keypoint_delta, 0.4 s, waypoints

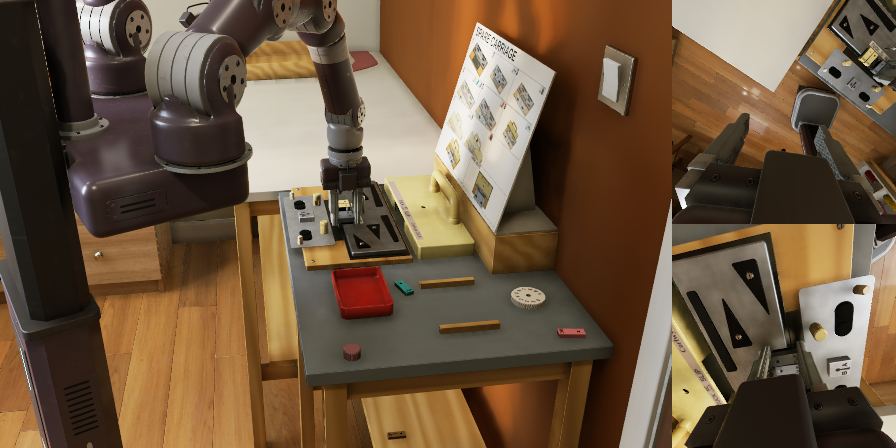R 11 650 1336, 0 100 0, -99 0 -13, 35. L -233 408 1529, 0 100 0, 52 0 -85, 94. Base. Camera 688, -1 45 90, 100 1 0

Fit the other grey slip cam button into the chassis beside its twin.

R499500501517499501487500497 L500500500 B500500500
